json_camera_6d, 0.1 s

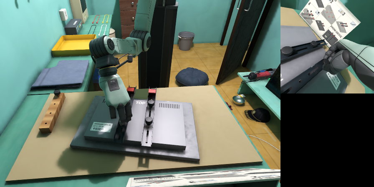R -68 86 679, 1 78 63, 36 58 -73, 18, tips 19 38 148, 30 75 149, 8 74 148, -13 49 74. Base. Camera 595, -1 -78 -62
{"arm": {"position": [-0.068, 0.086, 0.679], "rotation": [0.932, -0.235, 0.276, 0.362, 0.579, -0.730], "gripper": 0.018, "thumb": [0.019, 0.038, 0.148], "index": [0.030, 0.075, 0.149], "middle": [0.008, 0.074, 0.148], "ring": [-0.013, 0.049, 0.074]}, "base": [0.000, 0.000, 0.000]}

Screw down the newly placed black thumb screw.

{"arm": {"position": [-0.067, 0.086, 0.678], "rotation": [0.998, -0.045, 0.036, 0.056, 0.623, -0.780], "gripper": 0.003, "thumb": [0.023, 0.057, 0.142], "index": [0.029, 0.065, 0.146], "middle": [0.008, 0.067, 0.145], "ring": [-0.013, 0.049, 0.071]}, "base": [0.000, 0.000, 0.000]}
